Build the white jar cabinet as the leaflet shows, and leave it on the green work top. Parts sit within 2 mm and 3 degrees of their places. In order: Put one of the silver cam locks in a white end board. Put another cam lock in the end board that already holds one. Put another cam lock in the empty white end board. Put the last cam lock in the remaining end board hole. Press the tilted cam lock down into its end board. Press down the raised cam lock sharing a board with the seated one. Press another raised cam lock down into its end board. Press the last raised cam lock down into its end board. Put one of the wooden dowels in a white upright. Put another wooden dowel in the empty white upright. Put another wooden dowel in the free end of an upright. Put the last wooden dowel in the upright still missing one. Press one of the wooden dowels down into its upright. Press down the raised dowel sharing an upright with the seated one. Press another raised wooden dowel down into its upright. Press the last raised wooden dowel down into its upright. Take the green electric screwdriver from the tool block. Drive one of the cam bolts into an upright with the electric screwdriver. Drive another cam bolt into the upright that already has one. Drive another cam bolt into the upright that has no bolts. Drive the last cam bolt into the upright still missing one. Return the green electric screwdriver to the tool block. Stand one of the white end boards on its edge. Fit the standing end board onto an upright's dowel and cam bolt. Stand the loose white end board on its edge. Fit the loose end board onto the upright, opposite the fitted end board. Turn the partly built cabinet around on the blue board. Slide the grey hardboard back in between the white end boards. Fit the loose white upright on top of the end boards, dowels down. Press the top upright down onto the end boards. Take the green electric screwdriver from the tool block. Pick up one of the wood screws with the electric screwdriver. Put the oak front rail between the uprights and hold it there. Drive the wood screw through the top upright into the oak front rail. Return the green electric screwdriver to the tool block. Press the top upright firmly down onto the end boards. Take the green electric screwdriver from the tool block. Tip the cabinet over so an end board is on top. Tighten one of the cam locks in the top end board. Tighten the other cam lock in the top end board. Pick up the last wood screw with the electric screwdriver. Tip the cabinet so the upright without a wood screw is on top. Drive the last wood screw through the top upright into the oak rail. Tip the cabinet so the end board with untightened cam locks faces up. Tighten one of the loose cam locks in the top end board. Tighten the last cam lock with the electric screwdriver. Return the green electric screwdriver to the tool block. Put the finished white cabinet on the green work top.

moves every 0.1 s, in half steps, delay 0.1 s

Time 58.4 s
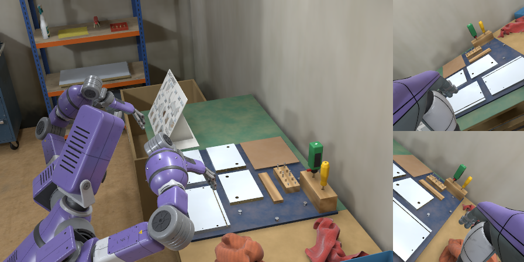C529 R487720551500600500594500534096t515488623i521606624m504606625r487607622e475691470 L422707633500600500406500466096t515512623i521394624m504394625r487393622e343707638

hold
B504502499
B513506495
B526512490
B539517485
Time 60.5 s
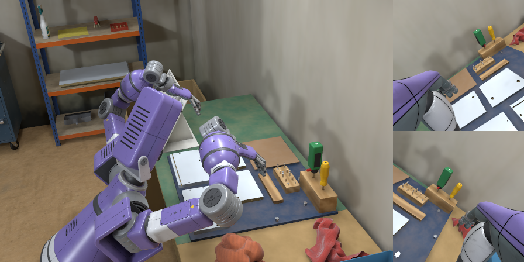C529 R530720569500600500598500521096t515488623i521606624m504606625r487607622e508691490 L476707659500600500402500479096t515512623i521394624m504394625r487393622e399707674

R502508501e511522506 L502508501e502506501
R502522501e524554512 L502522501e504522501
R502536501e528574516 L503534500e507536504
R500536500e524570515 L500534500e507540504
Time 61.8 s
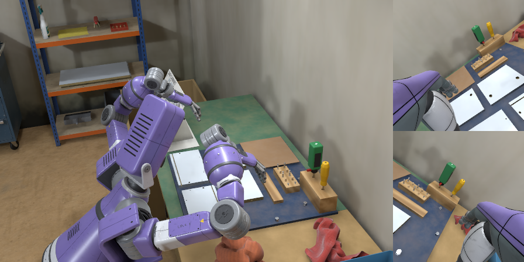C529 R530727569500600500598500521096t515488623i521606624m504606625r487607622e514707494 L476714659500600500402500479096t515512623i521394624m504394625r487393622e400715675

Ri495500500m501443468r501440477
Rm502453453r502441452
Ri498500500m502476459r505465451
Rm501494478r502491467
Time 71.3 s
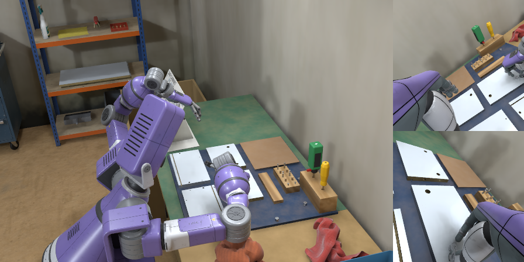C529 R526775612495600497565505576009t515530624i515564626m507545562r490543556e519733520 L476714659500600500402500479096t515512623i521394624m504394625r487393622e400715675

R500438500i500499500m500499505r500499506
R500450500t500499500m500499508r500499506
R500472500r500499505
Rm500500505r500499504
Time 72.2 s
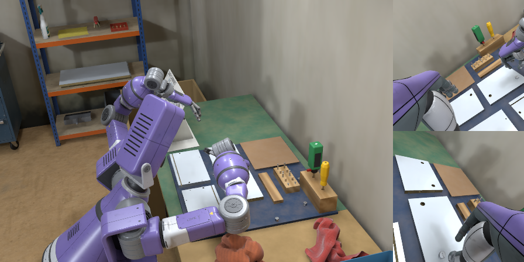C529 R526760612495600497565506576010t515529624i515565625m507543574r490540566e518726521 L476714659500600500402500479096t515512623i521394624m504394625r487393622e400715675

B498522501
B497528501
B497529501
B497527500
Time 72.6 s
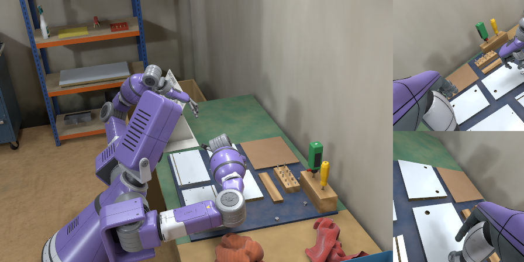C529 R522760622495600497565506576010t515529624i515565625m507543574r490540566e516726529 L473714668500600500402500479096t515512623i521394624m504394625r487393622e397715682

B498522500
B499514500
hold
hold
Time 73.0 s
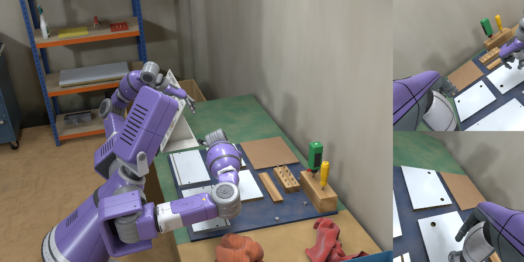C529 R520760630495600497565506576010t515529624i515565625m507543574r490540566e513726538 L470714677500600500402500479096t515512623i521394624m504394625r487393622e395715692

hold
hold
hold
hold
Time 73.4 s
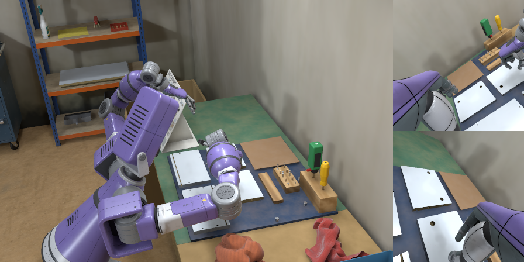C529 R520760629495600497565506576010t515529624i515565625m507543574r490540566e513726538 L471714675500600500402500479096t515512623i521394624m504394625r487393622e395715691

hold
R517504480t500496500i500504500
R535510459500502500500
R552514434500504500500
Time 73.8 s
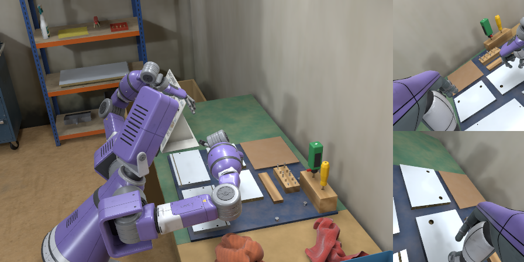C529 R522761627495600497565506576012t515527624i515566625m507544574r490540566e513726537 L470714676500600500402500479096t515512623i521394624m504394625r487393622e395715692

R563518422500504500500
R568518419500504500500
R569520417498504499500
R566518417498504499500
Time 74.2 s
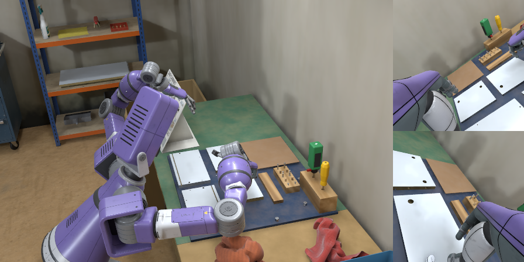C529 R535764611495600497567505574016t515525624i515568625m507544574r490540566e514730522 L471714676500600500402500479096t515512623i521394624m504394625r487393622e395715692

R568518416498506499500
R567520417
R568520419500504500500
R567520420500504500500
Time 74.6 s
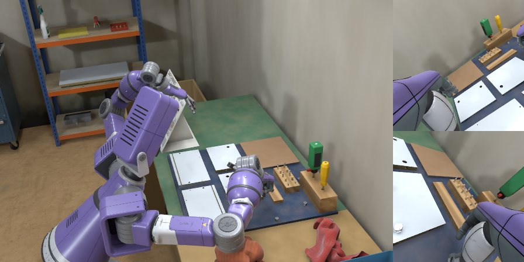C529 R549768593496600496569505572016t515525624i515568625m507544574r490540566e513733508 L470714676500600500402500479096t515512623i521394624m504394625r487393622e395715692

R562524426498504499500
R543532445498504499500
R524536471
R509524489
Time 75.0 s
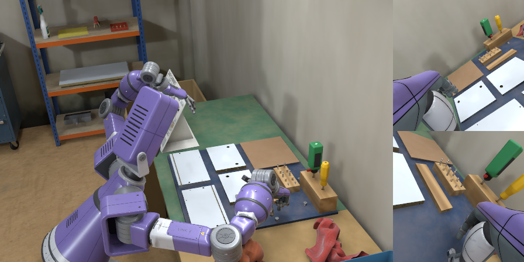C529 R560774580496600496571506570016t515525624i515568625m507544574r490540566e511736500 L471714676500600500402500479096t515512623i521394624m504394625r487393622e395715692

R503510497
hold
hold
R500510500
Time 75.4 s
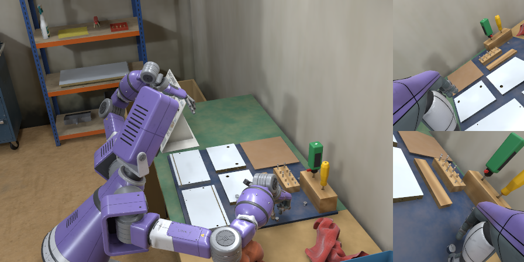C529 R561776579496600496572505570016t515525624i515568625m507544574r490540566e510738499 L470714676500600500402500479096t515512623i521394624m504394625r487393622e395715692

R500518500
R500522500
R500516500
hold
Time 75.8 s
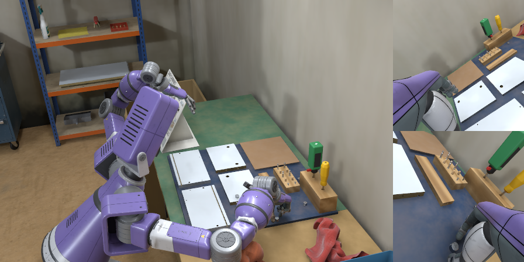C529 R561780579496600496572506570016t515525624i515568625m507544574r490540566e510739499 L471714676500600500402500479096t515512623i521394624m504394625r487393622e395715692

hold
hold
Rt500506500i500495500
hold
Ri500495500
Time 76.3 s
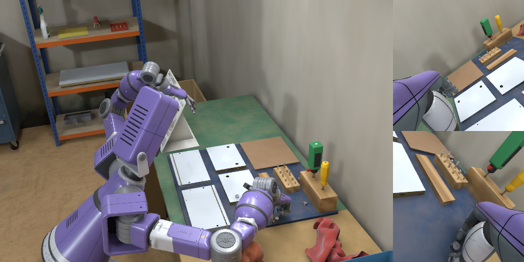C529 R561780579496600496572505570012t515528624i515566626m507544574r490540566e510740499 L470714676500600500402500479096t515512623i521394624m504394625r487393622e395715692

Rt500504500i500495500
Rt500504500i500495500
Rt500504500i500494500
Rt500504500i501494500
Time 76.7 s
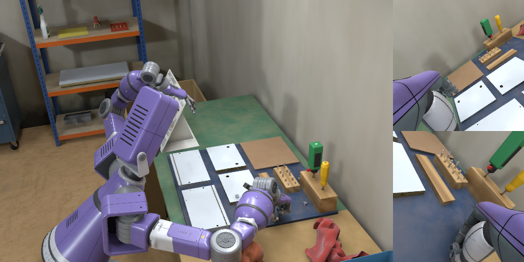C529 R561780579496600496572505570004t515533624i515560626m507544574r490540566e510740499 L470714676500600500402500479096t515512623i521394624m504394625r487393622e395715692

Rt500502499i500497499
Rt500507498i501493497m500500498r500500498
Rt501509497i501492497m500500497r500500497
hold
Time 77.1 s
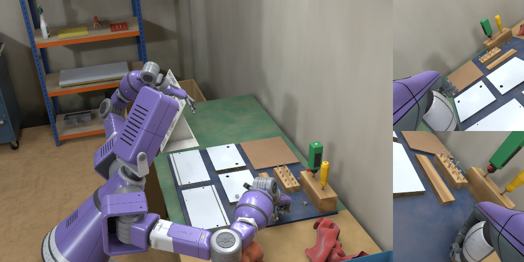C529 R561780579496600496572505570002t515534624i516558625m507544573r490541565e510740499 L470714676500600500402500479096t515512623i521394624m504394625r487393622e395715692

Rt501510497i501492497m500500497r500500497
Rm500500497r500500497
Rt501508498i502491497m500500497
Rm500500497r500500497
